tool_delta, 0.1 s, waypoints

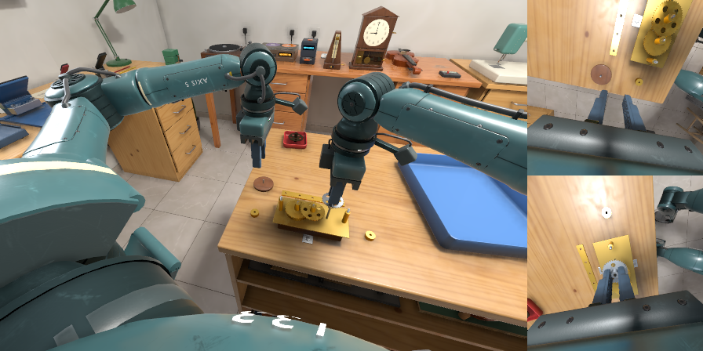R 150 333 310, 0 100 -1, -25 -1 -97, 12. L -11 317 418, 0 100 -1, -24 -1 -97, 28. Base. Head 38 42. Camera 446, 0 67 75, 100 0 0

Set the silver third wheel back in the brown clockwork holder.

R500500503500499500495 L500500500 B500499500 E499500
